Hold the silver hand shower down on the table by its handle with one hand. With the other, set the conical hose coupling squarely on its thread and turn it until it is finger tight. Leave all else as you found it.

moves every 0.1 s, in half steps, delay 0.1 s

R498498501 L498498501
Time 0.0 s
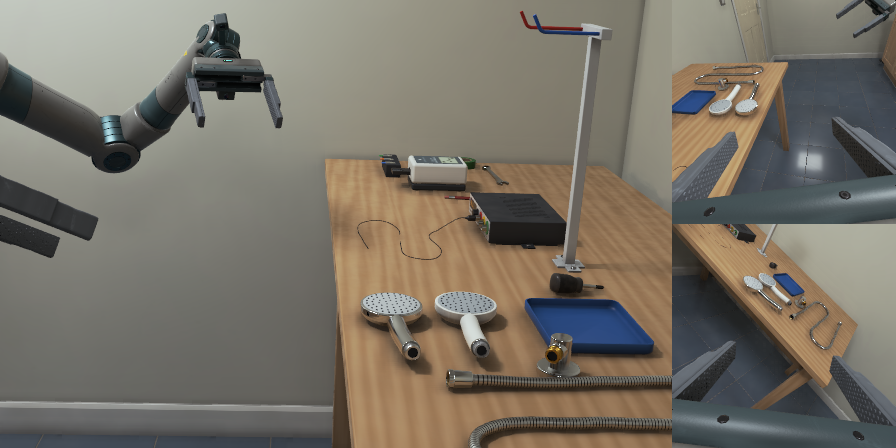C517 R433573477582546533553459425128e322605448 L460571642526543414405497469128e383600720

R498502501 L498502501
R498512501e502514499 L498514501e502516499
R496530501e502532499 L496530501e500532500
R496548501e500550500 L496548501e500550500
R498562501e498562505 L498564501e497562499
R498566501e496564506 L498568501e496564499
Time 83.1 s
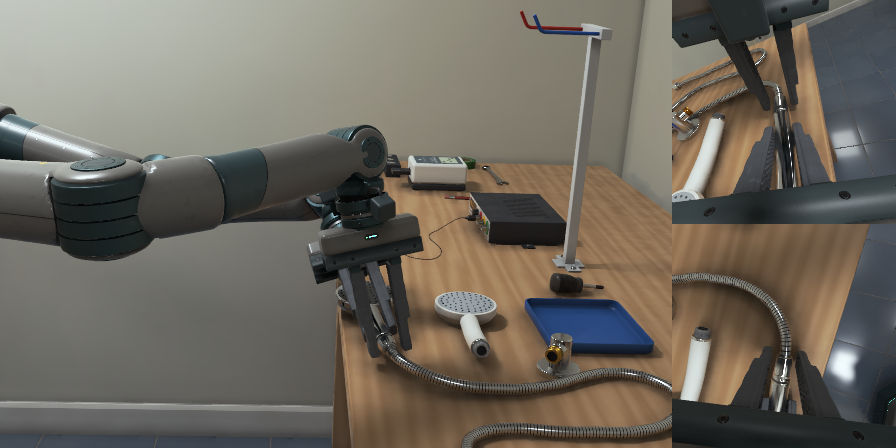C517 R523625525527595487404524483033e438565485 L520625540528551418405527485025e424599630

R502492506514484414500
R501490508514484421500
R500488511512486438500
R500490511509490459500
R501492508504496486467
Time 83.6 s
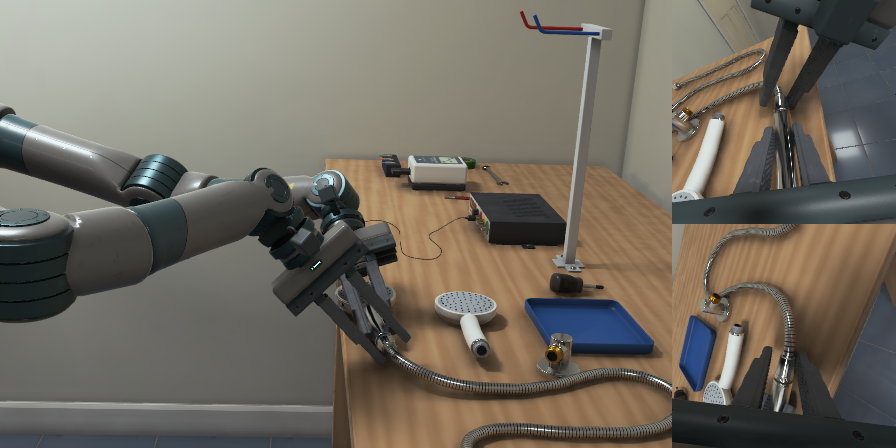C517 R524624526571571498430569480033e423574463 L520625540528551418405527485025e424599630

R499494504499502515500e519484519
R499498503494508543500
R498496501490512567500
R494498502488514581500
R492498501490514584500
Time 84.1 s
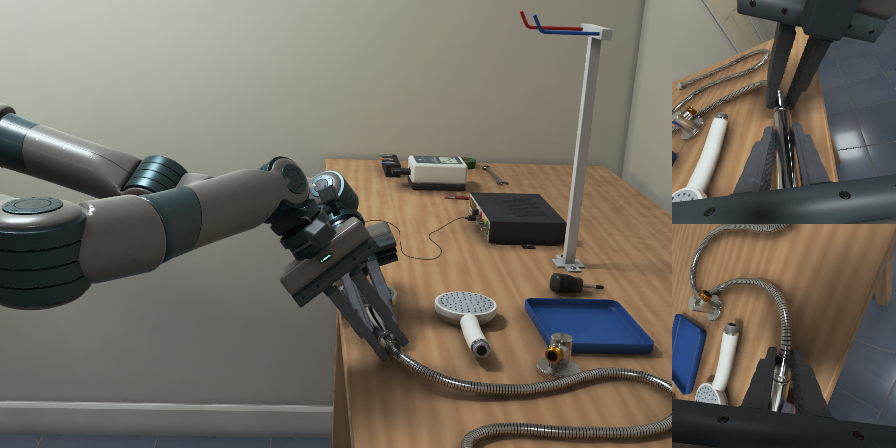C517 R524625526557582494419555480021e426572466 L521625540529549418406528483025e423600631

R490496501491514582500
R488496502490514574500
R488494502491512565500
R489494504493510551500
R487494505494508538500
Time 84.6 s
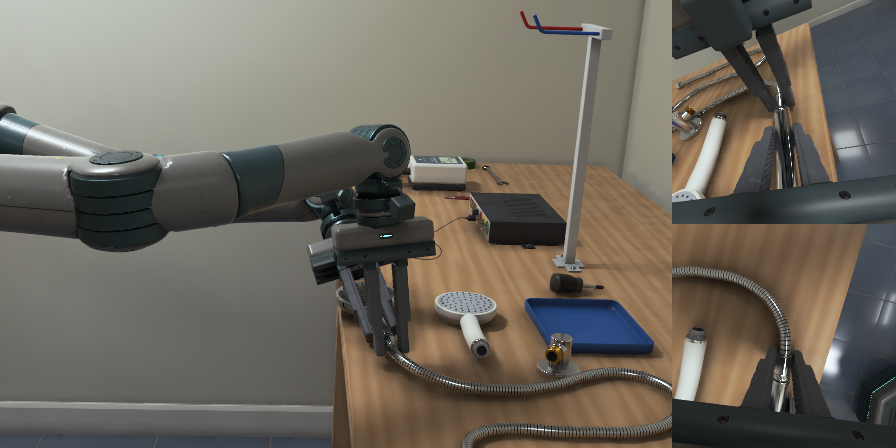C517 R523625526508599485401506485021e441565492 L521625540529550418405528484025e423599630

R489494504496506525500
hold
R492494503
hold
R494494502
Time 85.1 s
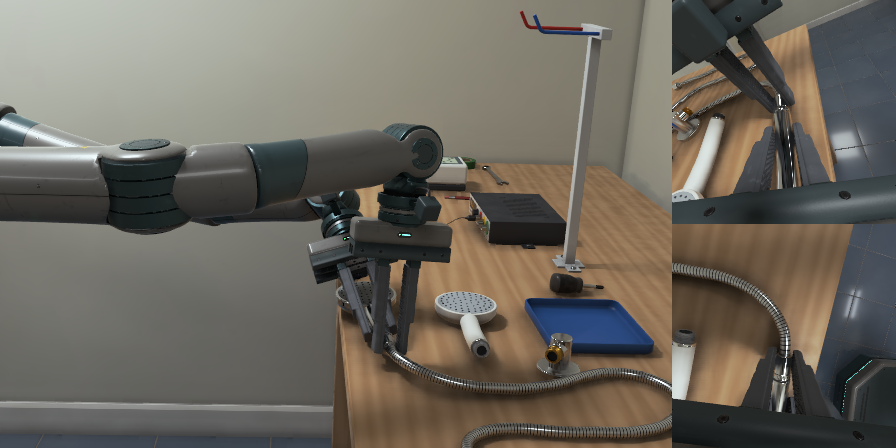C517 R522625526494598483401492488021e446564506 L520625540527550418405527485025e423599630

hold
R496494501500500500512
R496496501502498489500
R496496501505496473500
R496496501507494461500
R498494501507492449500
R501494502509490437500e440514368
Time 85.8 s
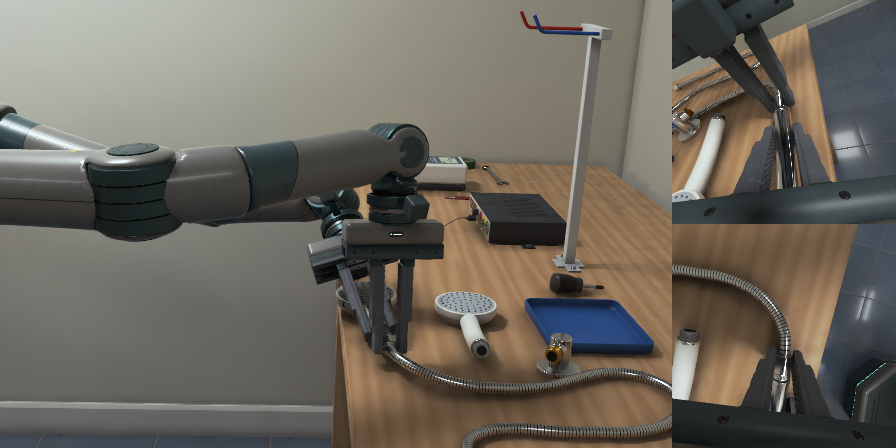C517 R522625526504599484401502486021e443564497 L520625540528550418405528485025e423599630

R501494504511488430500
R502496506512486426500
R503494508512486421500
R503492508512484421500
R501488508511486437500
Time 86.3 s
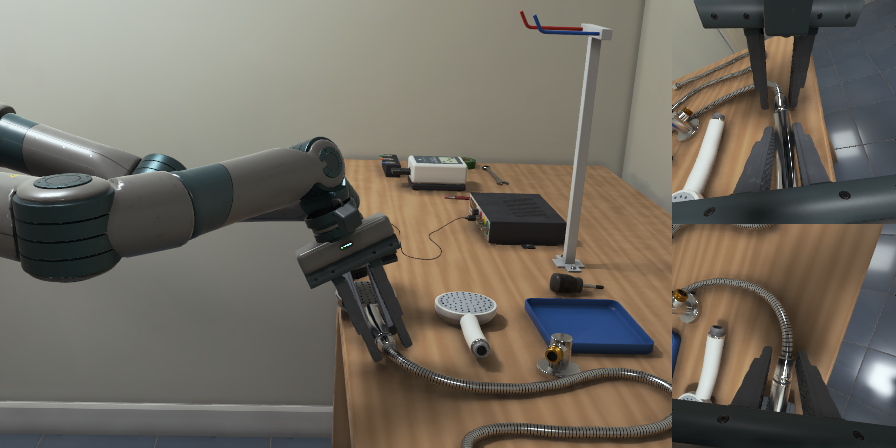C517 R523625525548587491413546481033e430568472 L520625540527550418405527485025e423599630

R499488509509490459467
R498490507503496490500e493500492 Le502490493
R502494506499502520500
R501496504493508547500
R499496503491512569500
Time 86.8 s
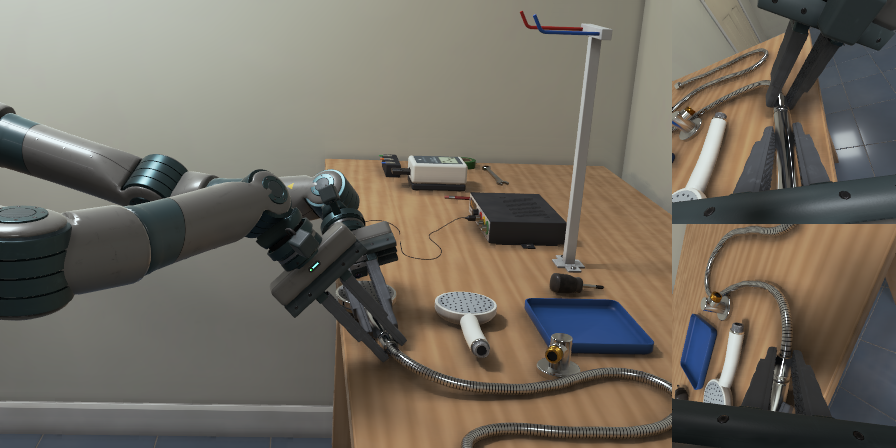C517 R524624526568574497428566479021e423572463 L521625540528550418405527484025e423599631

R494498502490514578500
R490498501490514580500
R488498502491514575500
R486496503491512569500
R487494505492510560500
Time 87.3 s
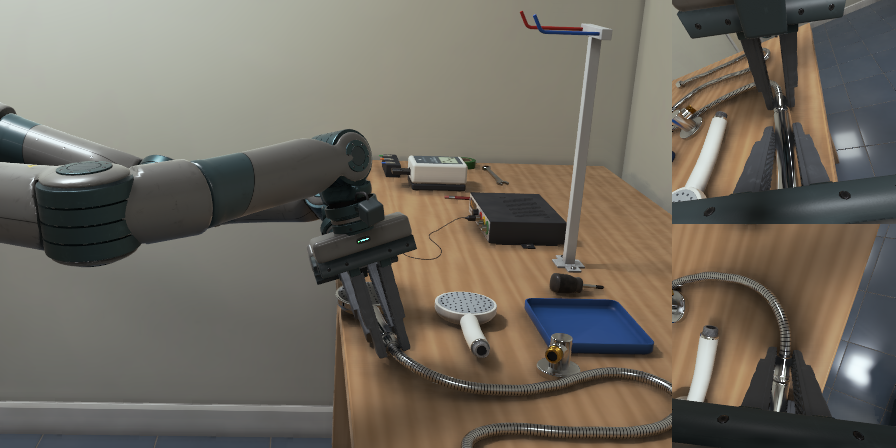C517 R523625525527596488405524483021e437565483 L521625540529550418405527483025e423599630

R487492505493508547500
R487492505496506536500
hold
hold
hold
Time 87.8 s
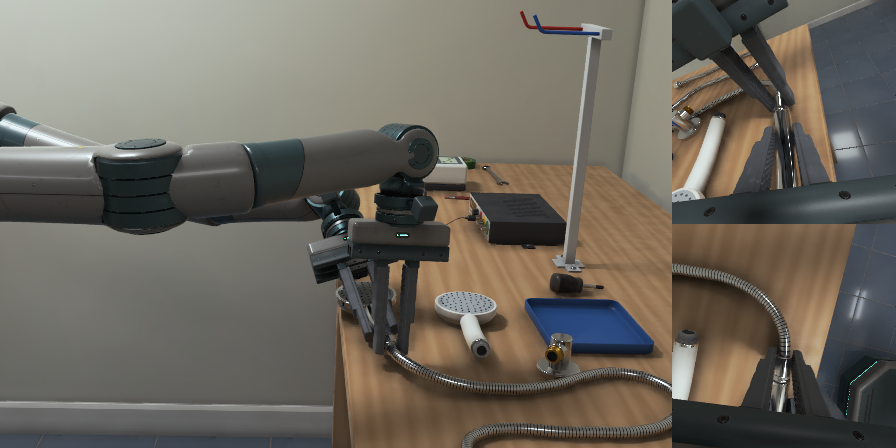C517 R522625526496599483401494487021e445563504 L520625540528550418405526484025e424599630

R493494505
hold
hold
L494496500501502497515
L494496500
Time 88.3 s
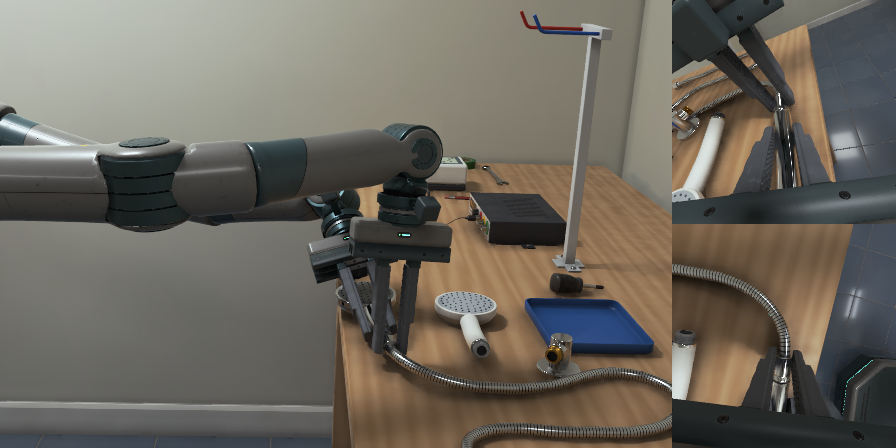C517 R522625526495598483401493488021e446563506 L520625540527550418405526484025e424599630

hold
hold
L495492504
L493484505
L493472509
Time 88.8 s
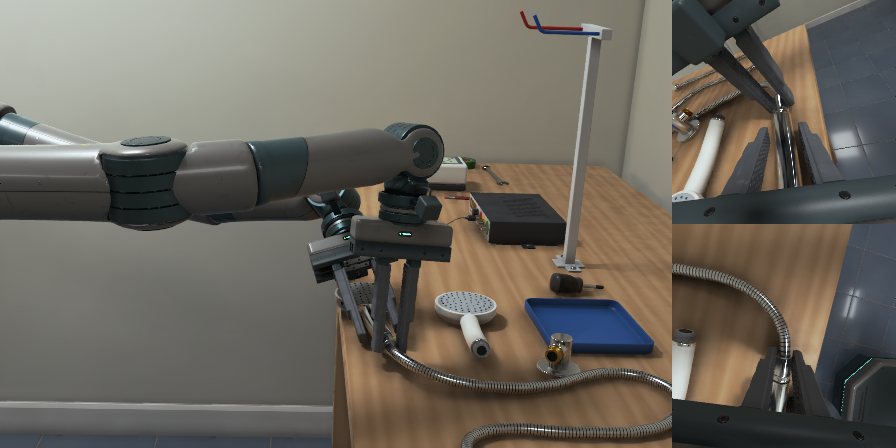C517 R522625526494598483401491488021e446563507 L520625540527550418405527486040e424598630

L490454514
R500496500 L487438524500500500520
R508496497501496496500 L481418541
R517496494502494493500 L475404560
R528496490502490489500 L471394578
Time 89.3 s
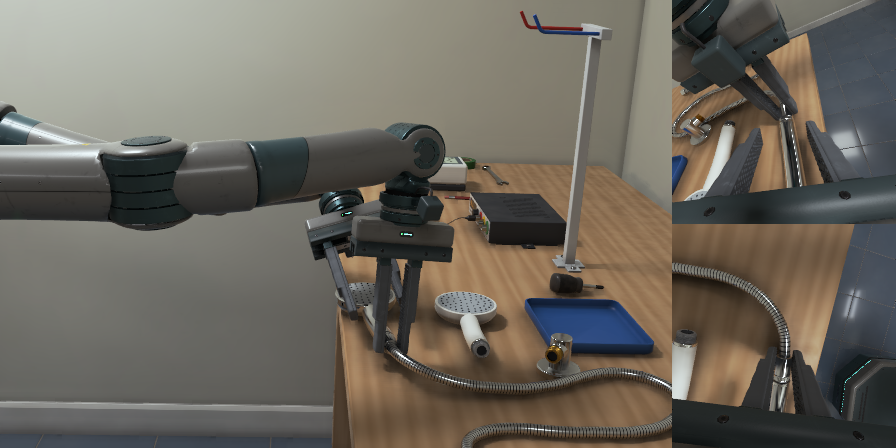C517 R523625526494598483401492487021e446563507 L519615544527551418405527485060e425598635

R537498485503488484500 L468396582500500500500
R543498483502486482500 L471408574
R545498482504484482500 L476428557
R546498481504484482500 L483454536
R545498484502486482500
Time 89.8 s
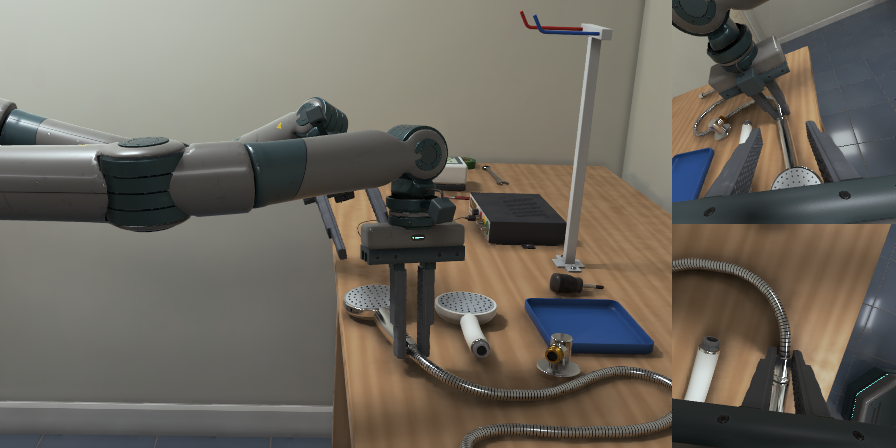C517 R530625523505599486402502478021e446563506 L514598557528551418405528485060e426597650

R540498486503488484500
R530498489502490489510
R517496494501494491506
hold
hold
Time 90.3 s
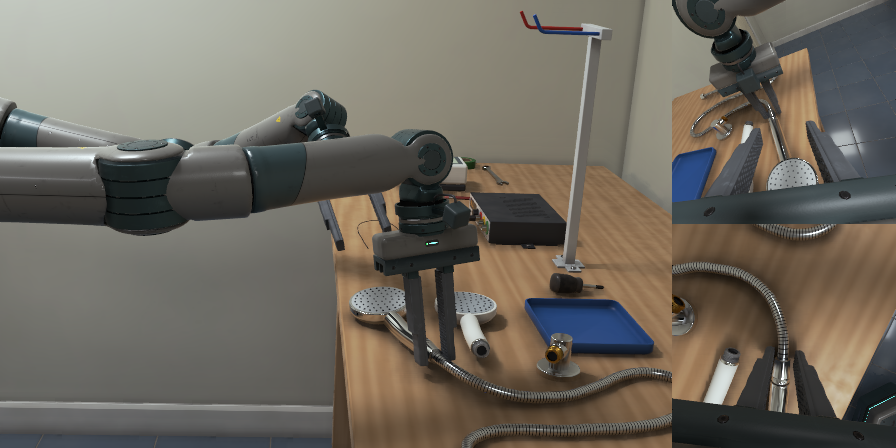C517 R537625520514598488405510471027e445564505 L513596559527551418405527485060e426596652

R496496501500500500507
R496496501500500500500
hold
hold
R496496501500500500510
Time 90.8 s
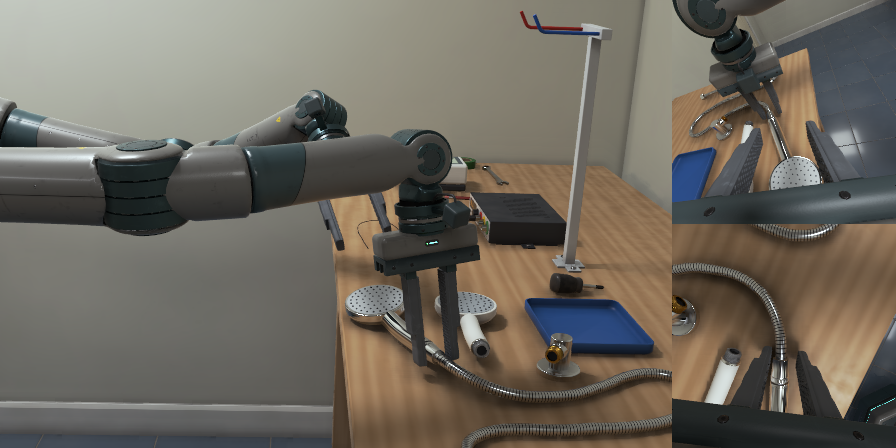C517 R537625520514598488405510471034e445564504 L513596559527551418405527485060e426596652

hold
R496492501499500498516
R497482503501500496500
R496464501501498491500
R496444501502496482500
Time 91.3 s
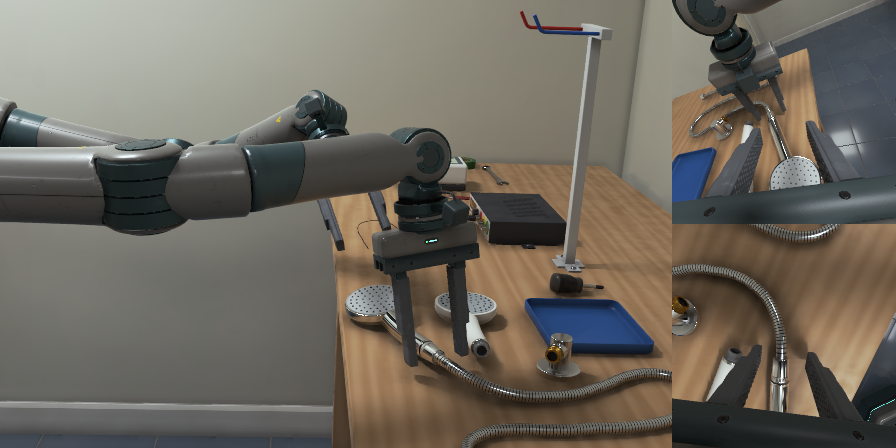C517 R537624520515598488405511471060e445564504 L513596559527551418405527485060e426596652

R492428501504496471500
R486422503504494458500
R480420503507492449500
R474414505509490442500
R469410507511488437500e419496368
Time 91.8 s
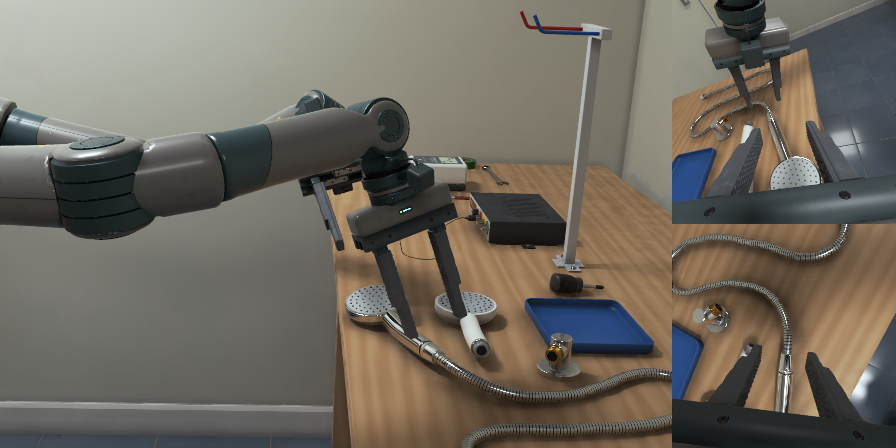C517 R536611520538592491411533468060e438560487 L513596558527551418405527485060e426596652

R469416509511488441500
R474428509510490450500
R480452509506494468500
R489472506504496482500 L499498503
hold
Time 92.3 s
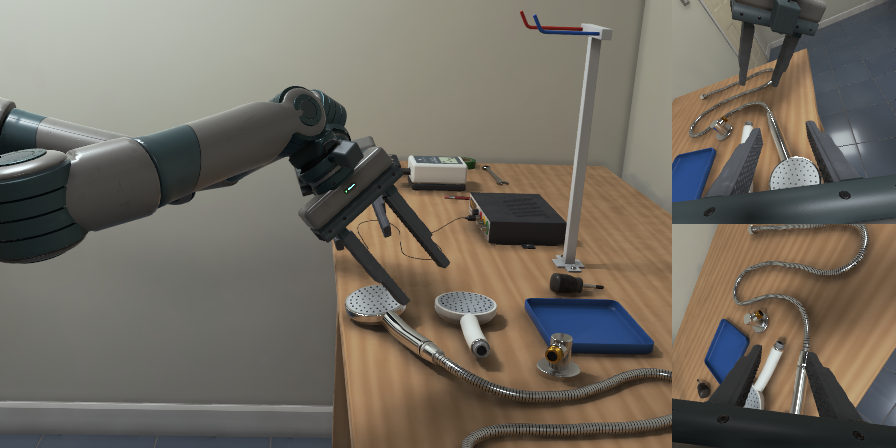C517 R532598521567575498429562466060e424560466 L513596559527551418405527485060e426596652

hold
hold
hold
hold
hold
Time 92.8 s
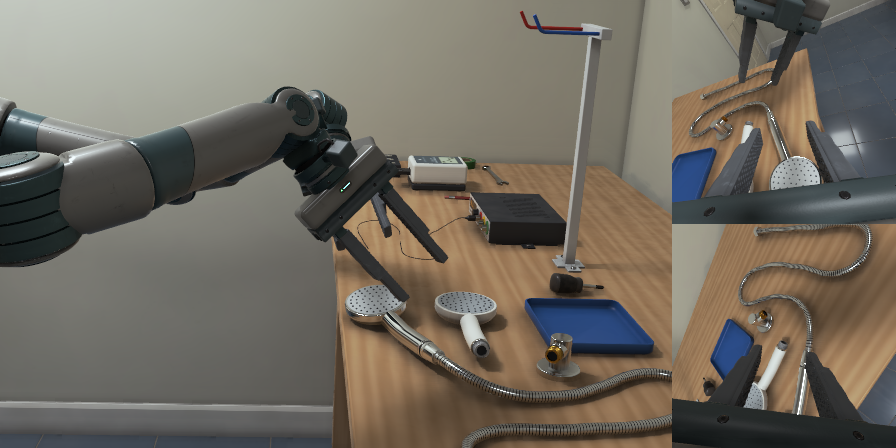C517 R531597521568573500431564466060e423560464 L513596559527551418405527485060e426596652

hold
L499498503
hold
hold
L498498501
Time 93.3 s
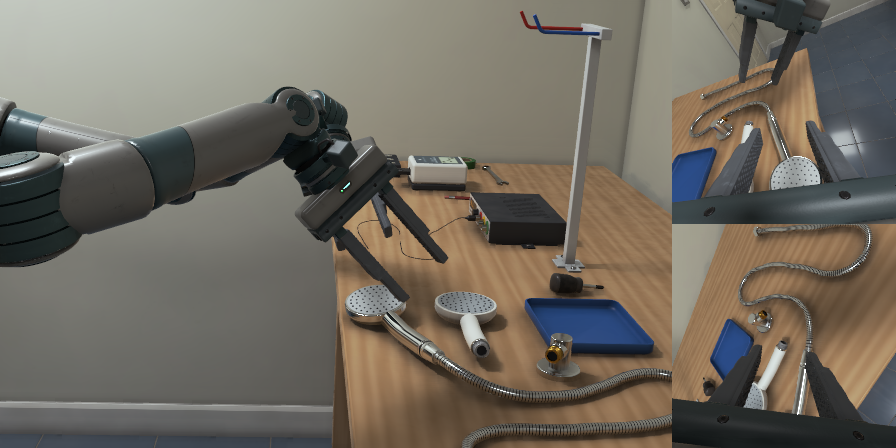C517 R532597521568573500431564466060e423560464 L514596559527551418405527485060e426596651

hold
hold
hold
hold
hold
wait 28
done
